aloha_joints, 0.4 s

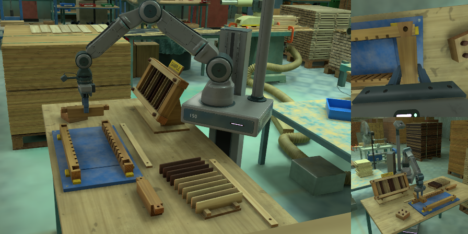R joints 75 50 17 84 -18 49 -6, 324 -530 132, 0 0 -100, -71 -70 0, 39. Torso joints 613. Base. Camera 1730 534 754, -86 -38 -35, -42 91 4
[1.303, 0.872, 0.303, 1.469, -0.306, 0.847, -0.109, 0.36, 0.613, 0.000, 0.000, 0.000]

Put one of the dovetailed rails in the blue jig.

[1.292, 0.900, 0.295, 1.462, -0.310, 0.826, -0.102, 0.27, 0.613, 0.000, 0.000, 0.000]
